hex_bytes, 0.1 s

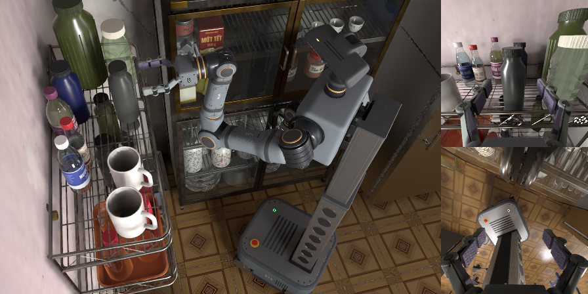R 369 1576 1175, 0 100 0, 83 0 55, 106. L -182 822 822, -97 7 -22, -22 0 97, 88. Camera 2326, 3 81 58, 100 -4 0

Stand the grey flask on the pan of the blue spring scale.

8008008008008008000017F98028A78008008002B8
